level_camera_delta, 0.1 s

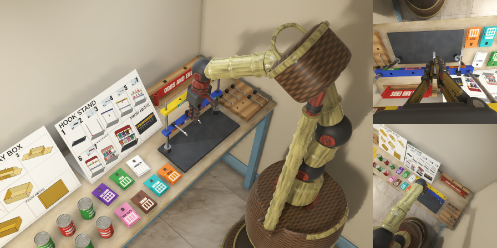R 51 1293 1093, -7 100 7, -70 -1 -71, 4. Base. Camera 1481, 1 78 63, 100 -1 0

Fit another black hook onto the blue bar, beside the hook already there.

R500506501499500499496 B500500500
